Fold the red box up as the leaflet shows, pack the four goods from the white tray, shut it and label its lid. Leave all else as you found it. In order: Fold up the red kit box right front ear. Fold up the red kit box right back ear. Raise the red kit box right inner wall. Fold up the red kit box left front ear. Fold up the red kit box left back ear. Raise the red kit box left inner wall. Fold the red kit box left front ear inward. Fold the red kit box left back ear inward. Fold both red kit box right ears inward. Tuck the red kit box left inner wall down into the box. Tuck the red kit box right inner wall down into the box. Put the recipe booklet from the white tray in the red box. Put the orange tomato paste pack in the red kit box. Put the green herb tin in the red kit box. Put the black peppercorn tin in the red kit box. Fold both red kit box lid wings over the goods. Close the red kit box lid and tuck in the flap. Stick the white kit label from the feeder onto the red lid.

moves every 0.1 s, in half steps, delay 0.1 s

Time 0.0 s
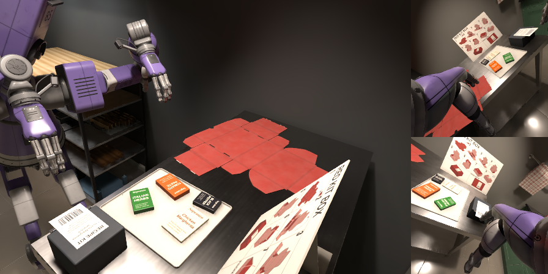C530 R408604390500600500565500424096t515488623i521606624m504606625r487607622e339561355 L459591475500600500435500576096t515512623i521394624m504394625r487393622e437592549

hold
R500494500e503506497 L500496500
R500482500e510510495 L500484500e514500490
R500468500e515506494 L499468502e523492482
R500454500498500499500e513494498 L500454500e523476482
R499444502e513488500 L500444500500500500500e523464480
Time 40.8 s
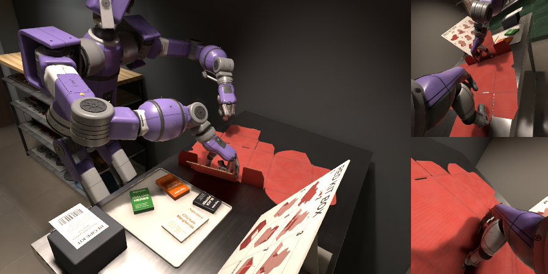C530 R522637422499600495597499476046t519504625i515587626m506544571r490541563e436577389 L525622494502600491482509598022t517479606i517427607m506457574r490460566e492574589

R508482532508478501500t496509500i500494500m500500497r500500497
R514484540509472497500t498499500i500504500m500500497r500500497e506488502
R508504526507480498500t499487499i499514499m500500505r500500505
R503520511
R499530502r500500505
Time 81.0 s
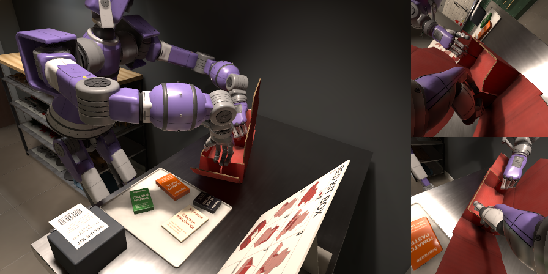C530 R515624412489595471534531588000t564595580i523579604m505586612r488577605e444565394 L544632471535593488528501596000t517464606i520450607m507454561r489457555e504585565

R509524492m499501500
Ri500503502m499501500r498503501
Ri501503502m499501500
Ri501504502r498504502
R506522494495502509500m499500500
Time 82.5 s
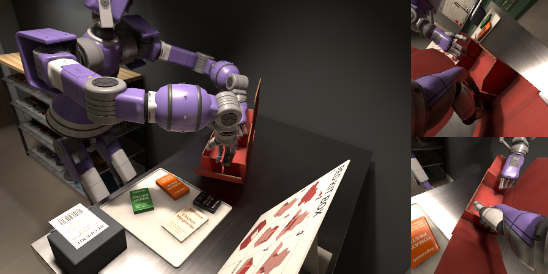C530 R517624412486595473533530589000t564595580i523581605m504584611r488579606e447566396 L543632472534593489529501596002t517468606i519447608m507453561r489457556e504585565

Lt501506501m500503511r501503506
Lt501501500m500502513r501502506
Rr495504502 Li500497500m500503511r500500505
Rr496503502 L504484499t499504499i499493500m499501510r500500504
Ri501502502 L506442502t499505500m499499509
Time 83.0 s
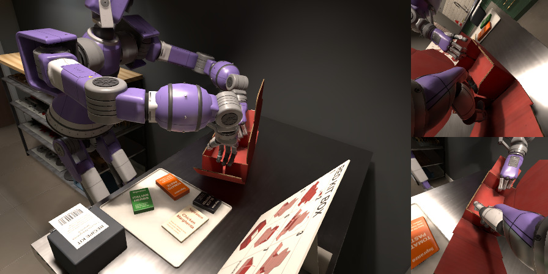C530 R517623412486595473533530589000t564595580i523580604m504584611r486579606e447566396 L543632472534594489529501596012t517473607i518434608m506458576r490460564e504585565

L505406504499498502500m499498506
Rr497503502 L503402509500496506500t501500500i500499500m500500499r500500501
L501422528500488513500t500505500i500495500m500500498
Ri501503502 L502454551500480519500t498511503i498490503m500500497
L501474568501474523500t497515511i498485512m500500496
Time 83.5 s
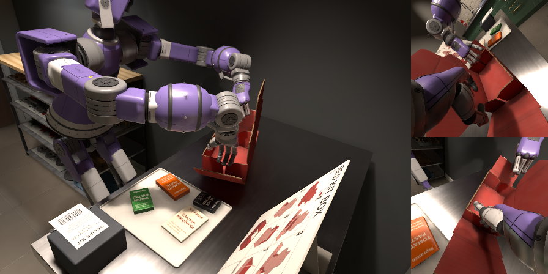C530 R517623412486595473533530589000t564595580i523580604m504584611r486578606e447565396 L543611478528596491520503598026t516481608i516425609m506457578r490460566e504577569

Ri500503503 L500482571501472523500t499514515i499484517
Rr498503501 L500482571501472523500t500516513i500483512
L502482572500474525500t503516507i500486504
Ri501503502 L503486579498472525500t501514501i500488499
L505492588497470522500t499509499
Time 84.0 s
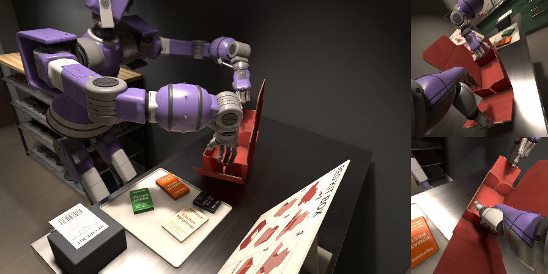C530 R517624412486595473534530589000t564595580i522580606m504584611r486578606e447566396 L541606497509599495495505600065t517507625i515398625m506457574r490460566e497572583

Rr498504502 L506502597493472515500t498505498
Ri502503501 L507514599489476509500t499503499
L512524599487478502500
Ri502502501 L512528597485478499500
L512524573488484498500
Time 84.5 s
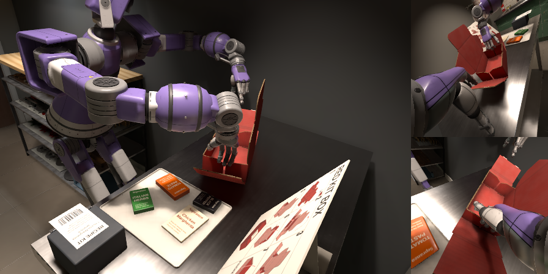C530 R517624412486595473534530589000t564595580i523581605m504584611r487578606e447566396 L542609522504599486473515595072t515512623i515395624m506457574r490460566e481564600

L508514539
L506506513498498499500
R497526495493500508500r498504503
hold
hold
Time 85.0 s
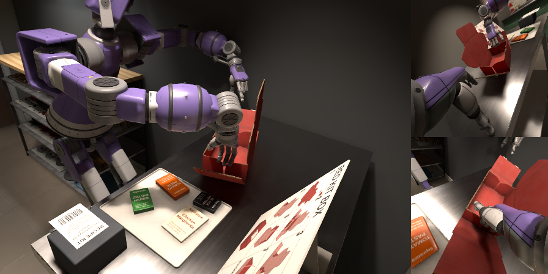C530 R517623412486595473533530589000t564595580i523580605m504584611r487578606e447565396 L543610528506598483470518594072t515512623i515395624m506457574r490460566e477561602

L503502497
hold
L503502497
Rr497504502 L504502495
hold
Rr497504501
hold
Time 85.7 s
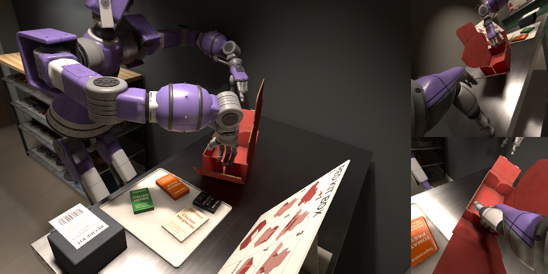C530 R517623412486595473533530589000t564595580i523580605m504584611r487578606e447565396 L543610527506598483470518594072t515512623i515395624m506457574r490460566e477561602

hold
hold
Li502500500m500500505
Li505499500m499497523
Li507499500m499474543
Li506499500m501442542
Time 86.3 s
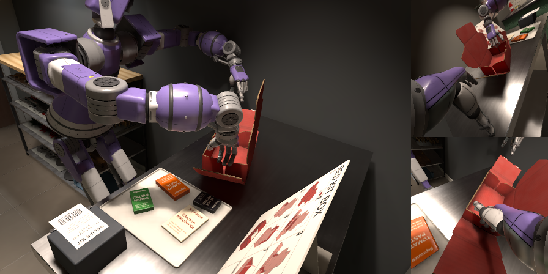C530 R517623412486595473533530589000t564595580i523580605m504584611r487579606e447566396 L543610527506598483470518594072t515513623i519394624m505456591r490460566e477561602

Ri501503502 Lm501442524
Li502500500m501467505
Lm500487499
Rr497503502 Lm500496500
L506508496t500499501i500501501m500498501
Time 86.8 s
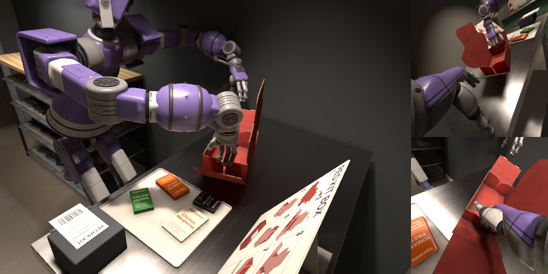C530 R517623412486595473533530589000t564595580i523580605m504584611r487579606e447566396 L543610527506598483470518594096t515512623i524394624m506395625r490460566e477561602

L516530484494504498500
L523552474491508497500t500497501i500502501m500502500
Rr498502502 L521560475488508498500t500498501
L511550480488506498500t500498501i500503501m500502500
L502532473487506496500t500496501
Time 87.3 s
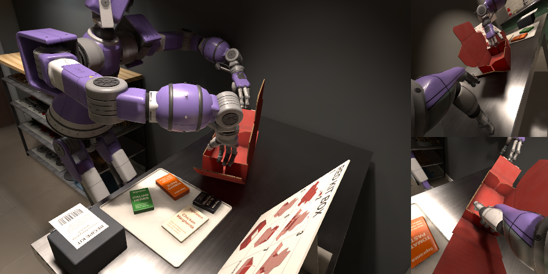C530 R517624412486595473533530589000t564595580i523580605m504584611r487578606e447566396 L546620523506597476474524594096t515510624i524396625m506396625r490460566e481567599

L496514461483510494500t500489503i500505502m500504501r500500498
L496492448477516494500t500497500i500503500m500501500r500499500
Rr498504502 L497476440472520495500t500489502i500505501m500506500r500500498e521518482
L497470434470522496500t500503499i500497499m500501500r500500501
L494472429472522497500t500500499i500496498m500504500
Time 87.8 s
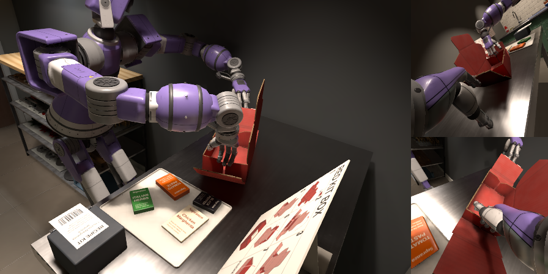C530 R517624412486595473533530589000t564595580i523580605m504584611r487577606e447566396 L545619511506590458487543590081t515499626i523406628m506401626r490460565e485571595

L491480419471522499500i500495498m500504500
L490486417475520500500t500499499i500500498
L488492414479520501500t500497499i501503498m500504499e528554452
L485498411483518501500t500496500i501504498m500504500e526562447
L484510413489514501500t500495500i501501499m500505500e521564444
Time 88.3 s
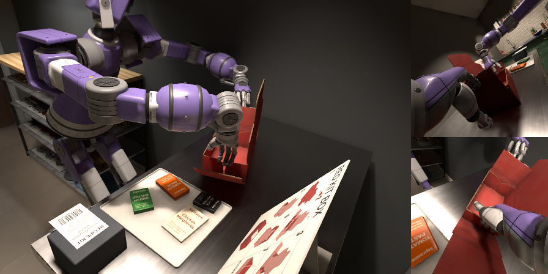C530 R517624412486595473533530589000t564595580i523580605m504584611r487578606e447566396 L541613490497579438503562579077t515499624i523408626m506407625r490460566e493584584

L485516419491510501500i500501500m500502500
Rr497504502 L492512449496506501500t500487500i500505500m500506499r500500498
L499506479t501477499i499511500m500510499r500500497
R496526494 Lt500502500i500499500m501500500r500500501
L503504499r500500502
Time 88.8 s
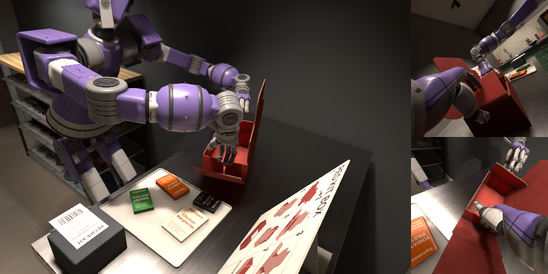C530 R517623412486595473533530589000t564595580i523581605m504584611r487578606e447566396 L538615477493575435508566575050t516481624i523416625m506416625r490460564e495591577

Li501494500
Rr498504503 Li501495499
L496510488
L484522478502504501500t500499500i500499500m500501500
L482526471504506499500t500496500i500502501m500502500
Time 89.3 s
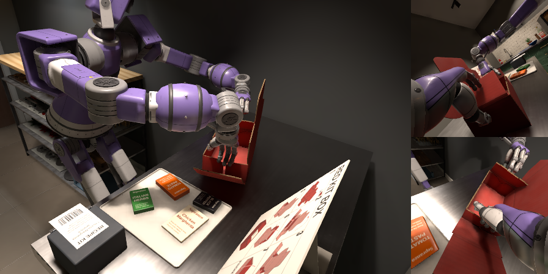C530 R517623412486595473534530589000t564595580i523581605m504584611r487578606e447566396 L537616476493575435508566575069t515495625i524411625m507411625r490460566e495592577

L489522471511508499500t500487500i500508501m499506500r500500498
Rr498504502 L498516474520510498500t501476498i499514500m499511499r500500497
L502516482529510495500t502465493i499520498m500517497r500500497
L504516487530508493500t502475495i499513498m500512498r500500497
Ri502502501 L502514486527506494500i500512498m500510498r500500497
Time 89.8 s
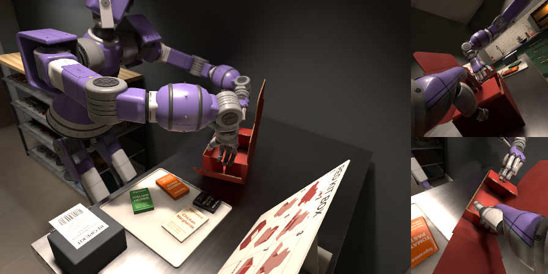C530 R517623412486595473534531589000t564595580i523581605m504584611r486578606e447566396 L535621472491585448516553583036t515476624i523426625m506425623r490460563e500589571

L502512486522506497500t500492498i500505499m500505500r500500497
Rr499504501 L502512486522506497500t500497500i500501501m500501501
L502514486525506495500t500498500i500499501r500499500
Ri501501501 L502518486530508493500i500499500m500499500r500500502
L503518491530510493500t500498499i500499499m500499499e521474467
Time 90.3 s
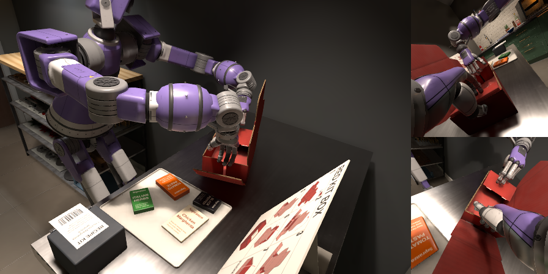C530 R517623412486595473534531589000t564595580i523581605m504584611r487579606e447566396 L536623471492594467522534591032t516476624i523430625m506428624r490459560e504584565

L504516495528510492500t500496499i500501499m500501499
L505514497525506494500t499501501i501496501m500497502r500500503
L504516499521502494500t499497500i500500501m500499502r500500504
L506512502518500496500t499496500i500502501m500501501r500500502
L505510504516500495500t500495499r500500499
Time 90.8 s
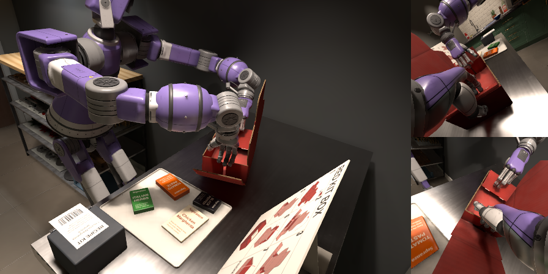C530 R517624411486595473534530589000t564595580i523580604m504584611r487579605e447566396 L536627471496599489529512595033t516475624i523427625m506426625r490460565e508580559

Ri500502502r499503503 L504506501516500495500t500496500i500503500m500503500
L504506501519500494500t500497500i500503500
L504504501521500494500t500497500i500503500m500502500
Ri501503502 L504506501521500492500t500497500i500504500m500503500
L504506501521500494500i500504499
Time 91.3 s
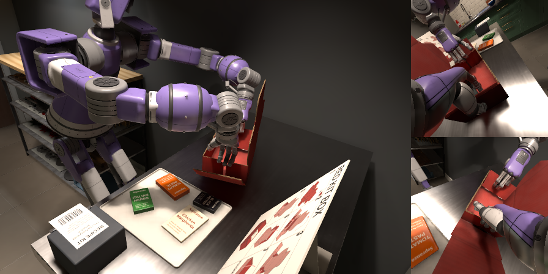C530 R517623411486595473534530589000t564595580i523580605m504584611r487578606e447565396 L536627473501600505529495596024t516469623i523430625m506429625r490460563e510577555

L503504503521500494500t500497499i500504499m500503499
L505504504519500494500m500503499r500500499
L504506506516500495500
L506506506511500497500
hold
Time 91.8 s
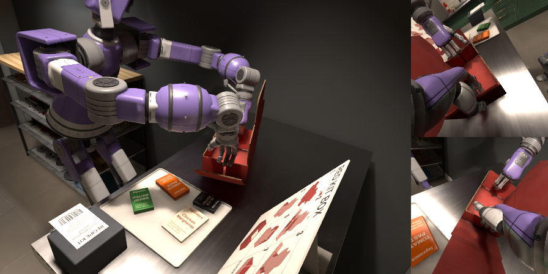C530 R517623411486595473534530589000t564595580i523580605m504584611r487578606e447565396 L537627473507598520529479594021t516466622i524430625m506429625r490460563e511574551

hold
hold
hold
hold
hold
hold
hold
Ri501502501
hold
hold
Rr499504502
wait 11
Ri501501501
hold
hold
hold
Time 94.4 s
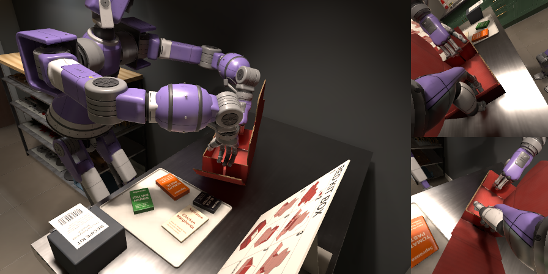C530 R517624411486595473534530589000t564595580i523580605m504584611r487578606e447565396 L537627473507598521529478593021t516466622i524430625m506429625r490460562e511574551

hold
hold
Rr499503501
hold
Ri501502502r499503502
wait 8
Ri501503502
hold
Rr499504503
hold
hold
hold
Ri501503501
hold
hold
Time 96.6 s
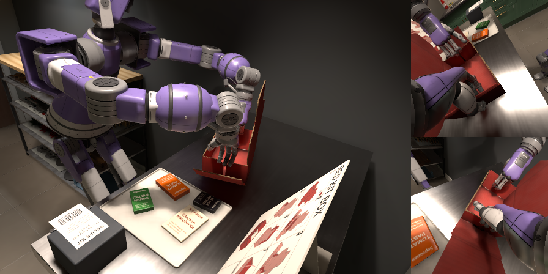C530 R517623411486595473534530589000t564595580i523581605m504584611r487578606e447565396 L537627473507598521529478593021t516466622i524430625m506429625r490460562e511574551

hold
hold
L504508506503500499500
L504512506504500499500
L504516506506500500500
Ri501501501 L504520506
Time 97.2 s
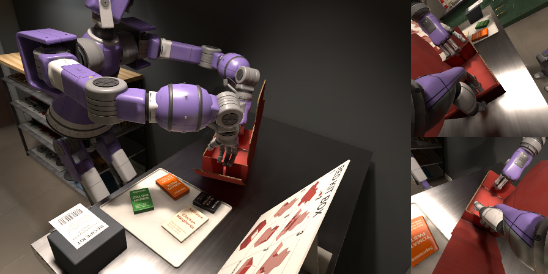C530 R517623411486595473534530589000t564595580i523581605m504584611r487578606e447565396 L537628473507597522529477593021t516466622i524430625m506429624r490460562e511574550

Rr499503502 L504524506502500501500
L506526508497500501500m500503500
L508522509495500503500
L507520511
Lr500500502
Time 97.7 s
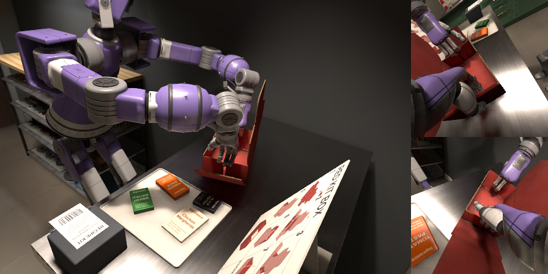C530 R517623411486595473534530589000t564595580i523581605m504584611r487578606e447565396 L537629473507598519529480593020t516467623i524432625m506431624r490459561e511575551

hold
Ri501501502
L507516511504498501500
L505510510506498500500
Rr499504502 L506506508508498501500
L506504508
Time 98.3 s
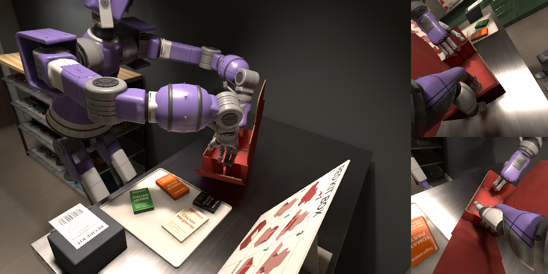C530 R517624411486595473534530589000t564595580i523580605m504584611r487578606e447566396 L537629473508597521529478593021t516466623i524431625m506430625r490459561e511575550

hold
hold
Ri501503501
hold
L506506508497500501500
L505504510485500506500e496502524
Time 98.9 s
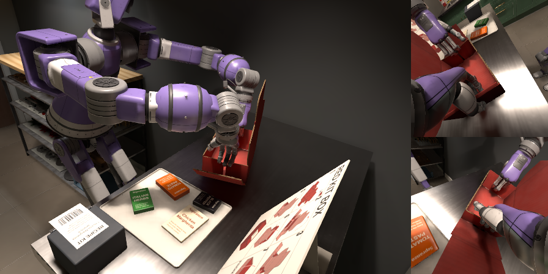C530 R517623411486595473534530589000t564595580i523580605m504584611r487578606e447565396 L537629473508597522529476593021t516466622i524430625m506429625r490459562e511575550

L506502513475500511500
L508500515469500511500
L508502513467498510500
Rr498503502 L507502511471498511500
L508504509476498509500
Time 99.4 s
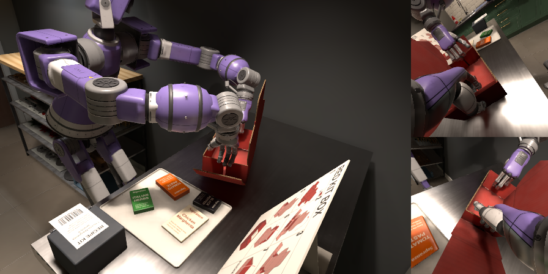C530 R517623411486595473534530589000t564595580i523580605m504584611r487578606e447566396 L537628474501600500530500595020t516466622i524431625m506430625r490459562e508578559

Li499504499
L504506506495500503500
Lt500499500i499505499m500504499
L505506504t500497500
Lt500496499i500506499m500505499
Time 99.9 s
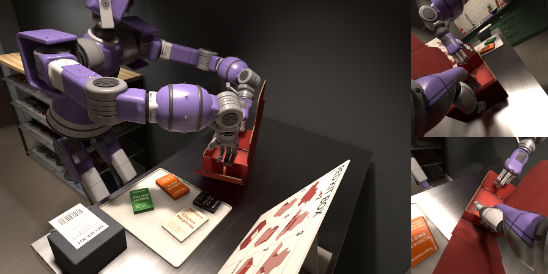C530 R517623411486595473534530589000t564595580i523580605m504584611r487578606e447566396 L537628474498600492530508595019t516465622i523431625m507431625r490459563e508580561

Lt500496499i500507499r500500499
Lt500495499i499508499m499506499
L503506503509498499500t500494498i499508498m499507498
L502508501520498496500t500493498i499509498m500508498
L503510497528500492500t501492497i499510497m500508497r500500499
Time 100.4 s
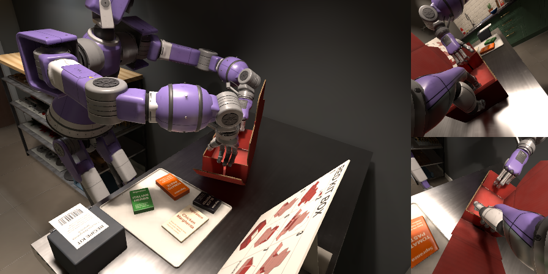C530 R517623411486595473534530589000t564595580i523580605m504584611r487578606e447566396 L537628474499600495529505595014t516462622i524433625m506432625r490459561e508579559

L503512497530500491500t501492497m500508497
L503514499532500492500t501490497r500500499
L503516499532500492500t501488496i499509498r500500499
L504516499523500493500t501487495m499507498
L504514501t502485494
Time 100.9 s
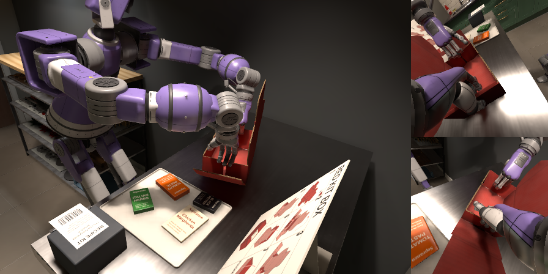C530 R517623411486595473534531589000t564595580i523581605m504584611r487578606e447566396 L537628473507598520529479593012t516463622i524436624m506435623r490459560e511574550

L505512504t502484493
Lt502482493i499508498m500507498
Rr499504501 Lt502482492m500508498r500500499
Ri501501502 Lt502481492i498509498
L504510506494500504500t502480491i498510497m500509497
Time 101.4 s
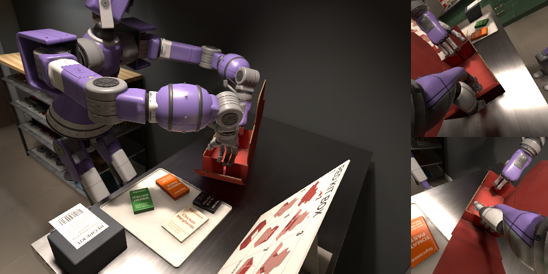C530 R517624411486595473534530589000t564595580i523580605m504584611r487578606e447566396 L537628473508597522529477593011t516462622i524436624m506436624r490459559e511574550

Ri501502502r499503502 L506508508480500508500
L506506508472500510500t503478490i499511497m500510497r500499499e489514541
Rr499502502 L506504508469500511500
L506502508472500510500t503477490i498515496m499512496
L504502506474500508500t503477489i497517494m499514494
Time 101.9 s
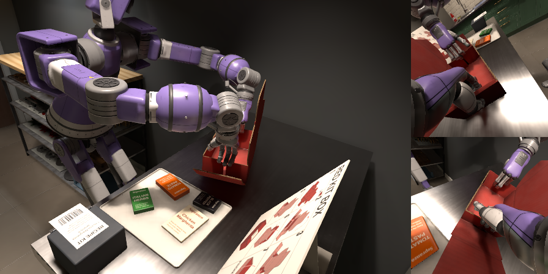C530 R517624412486595473534530589000t564595580i523579605m504584611r487578605e447566396 L537628474501600503530497595009t516459621i524435625m507435625r490458558e509578558

Ri501504502r499503503 L505502504481498506500t503476489i497518494m499516494
Lt503475487i497519493m499517493r500500499
Lt504473487i498519493
Rr499503502 Lt504472486i498519493m498517492
hold
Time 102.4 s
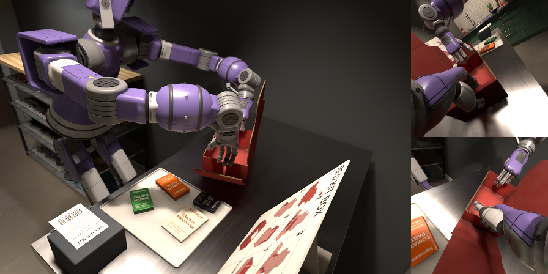C530 R517623411486595473534530589000t564595580i523580605m504584611r487578606e447566396 L537628474498600492529508595007t516459622i524437625m507437625r490457558e508580561

L504502501t504471484i497520492m499518491
hold
L504512499500500500500t503475487i497518493m500516492r500500499
L506524496503502499500t502480491i497515495m499513494r500500498
L506538494506502500500t502483492i497513495m498511495
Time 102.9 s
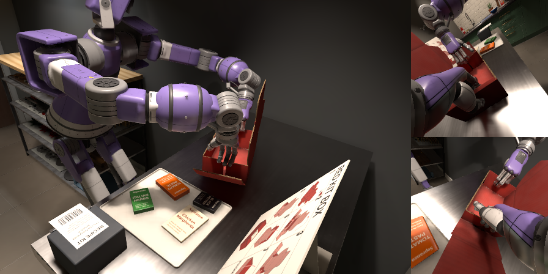C530 R517623411486595473534531589000t564595580i523580605m504584611r487578606e447566396 L537628474499600493530507595007t517459622i524437625m508437625r490456556e508580560

L507550492508500501500t501486494i498511496m498509496
L508552494508500501500t500493498i499504499m500504499r500500501
Ri502503502 L509552497t500499500i501496501m501496501r500500502
L508546501t499498499i501494501m501494502
Ri503503502r500502501 L508538503506498508500t499497498i501494501m501494501r500499504
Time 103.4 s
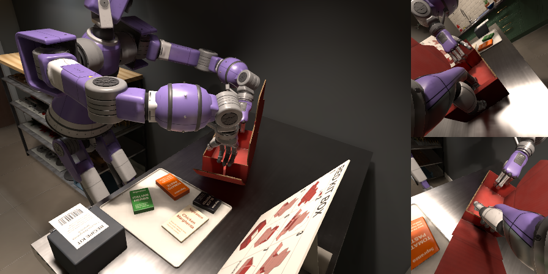C530 R517623412485595473535531589000t564595580i522580605m504584611r487579607e447566397 L538630473503600495531503595015t517467624i524437625m507437625r490457552e508580558

L505506504508498509500t499497498i500496500m501496500
Rr499502500 L505466504t499500499i500495500m500495500e509476492
L509434505504498506500t499506500i499495500m499496500r500502509
Ri502503503 L514414509t499510501m499497500r500503507
L516446516501500503500t499507502m499499500r500502507
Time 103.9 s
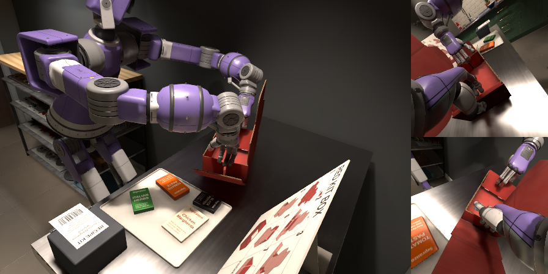C530 R517624411486595473534531589000t564595580i523580605m504584611r488578605e447566396 L539619474501600500530500595027t516471623i524429625m507429625r490459561e510574558

Rr498502502 L521488520i500502500m499501500r500501504
L518518514i500503500m499502500
L510528508m500502500
L504530501r500500501
L502540501
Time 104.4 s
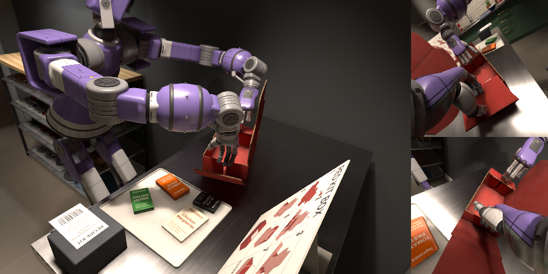C530 R517623411485595473534531589000t564595580i523580605m504584611r487578606e447566397 L542618477500600498531502595028t515475625i524432625m506431625r490460565e509574558

L503544503
Ri502504502r498502501
hold
Li500496503m500497502
Lm500496502
